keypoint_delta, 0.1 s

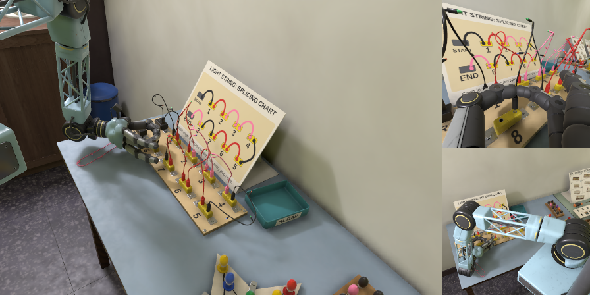R -159 670 910, 100 3 -5, -5 1 -100, 0, tips 0 -11 159, 30 94 176, 0 7 161, -30 94 176. Base. Camera 751, 5 61 79, 100 -9 0

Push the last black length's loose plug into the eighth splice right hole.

R500499500500500500500500500t500511493i500503498m500483489r500504498 B500500500
